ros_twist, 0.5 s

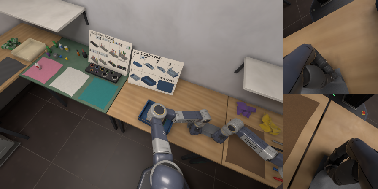R 502 -149 36, 51 -15 -85, -84 14 -52, 0, tips 15 47 121, 22 55 125, 4 54 125, -13 50 122, -28 53 110. L 486 62 37, 50 8 -86, 82 27 51, 0, tips 8 -43 124, 18 -43 123, 2 -55 128, -13 -49 123, -28 -49 110. Base. Camera 61 334 1004, 48 15 -86, 37 -93 5

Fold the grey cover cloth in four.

right_twist: {linear: {x: -0.002, y: 0.001, z: -0.012}, angular: {x: 0.02, y: 0.01, z: 0.00}}
right_gripper: {position: 0.000}
right_thumb: {thumb_x: 0.000, thumb_y: 0.000, thumb_z: 0.000}
right_index: {index_x: 0.000, index_y: 0.000, index_z: 0.000}
right_middle: {middle_x: 0.000, middle_y: 0.000, middle_z: 0.000}
right_ring: {ring_x: 0.000, ring_y: 0.000, ring_z: 0.000}
right_little: {little_x: 0.000, little_y: 0.000, little_z: 0.000}
left_twist: {linear: {x: -0.005, y: 0.001, z: -0.013}, angular: {x: -0.01, y: 0.02, z: 0.00}}
left_gripper: {position: 0.000}
left_thumb: {thumb_x: 0.000, thumb_y: 0.000, thumb_z: 0.000}
left_index: {index_x: 0.000, index_y: 0.000, index_z: 0.000}
left_middle: {middle_x: 0.000, middle_y: 0.000, middle_z: 0.000}
left_ring: {ring_x: 0.000, ring_y: 0.000, ring_z: 0.000}
left_little: {little_x: 0.000, little_y: 0.000, little_z: 0.000}
cmd_vel: {linear: {x: 0.000, y: 0.000}, angular: {z: 0.000}}
